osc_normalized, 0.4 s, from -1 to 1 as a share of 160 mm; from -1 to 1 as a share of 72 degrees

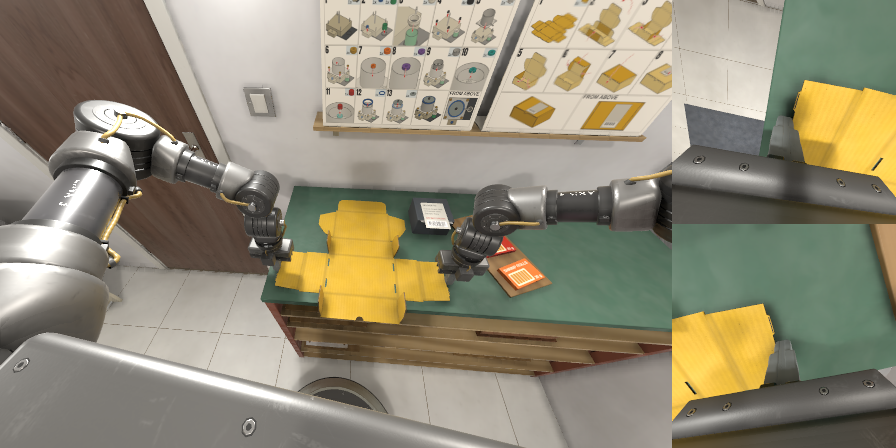R 501 -252 17, 0 -6 -100, 10 -99 6, 0. L 451 260 17, -1 6 -100, 10 -99 -6, 0. Base. Camera 143 15 623, 64 12 -76, 19 -98 0

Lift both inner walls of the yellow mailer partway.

[-0.011, 0.091, 0.269, 0.000, 0.000, 0.000, 1.00, 0.010, -0.092, 0.264, 0.000, 0.000, 0.000, 0.99, 0.000, 0.000, 0.000]
